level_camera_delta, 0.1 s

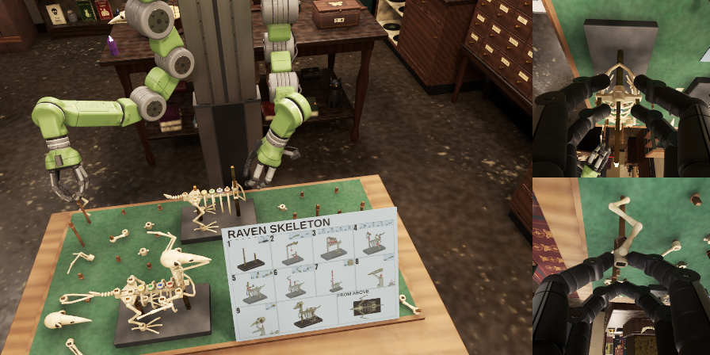R -617 828 821, 12 87 -48, 96 3 29, 10, tips 19 -13 146, 18 13 146, -18 5 146, -18 -5 146. L -70 787 831, -46 89 -6, 14 1 -99, 24, tips 18 20 147, 18 -20 146, -18 -19 146, -18 19 146. Base. Camera 979, -3 69 73, 100 4 0

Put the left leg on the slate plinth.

R500478500500500500490t500517491i500472485m500471482r500529482 L500500500500500500501i500500500m500500500r500500500 B500500500
